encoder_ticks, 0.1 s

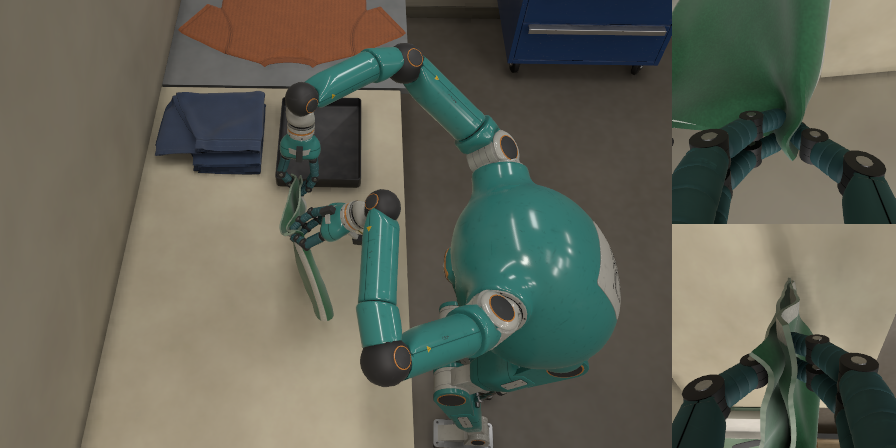R joints 160 52 -103 72 -43 86 44, 544 -37 289, 3 25 -97, -99 -11 -6, 0, tips 0 -10 146, 12 7 148, -12 8 148. L joints 147 75 -68 122 83 -90 -17, 516 123 332, 76 -9 -65, 13 99 2, 0, tips 0 11 146, 12 -6 147, -12 -7 147. Torso joints 338. Base. Camera 306 1023 1651, 8 -58 -81, -99 -14 0
3863,2634,875,2870,1558,3029,2544,0,0,-10,146,12,7,148,-12,8,148,3719,2902,1269,3440,2992,1022,1855,0,0,11,146,12,-6,147,-12,-7,147,338,0,0,2048

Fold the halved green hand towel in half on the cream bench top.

3866,2601,910,2838,1496,3101,2562,0,0,8,137,12,-7,141,-12,-7,141,3693,2932,1285,3449,3013,1066,1888,0,0,-7,138,12,6,141,-12,5,141,338,0,0,2048
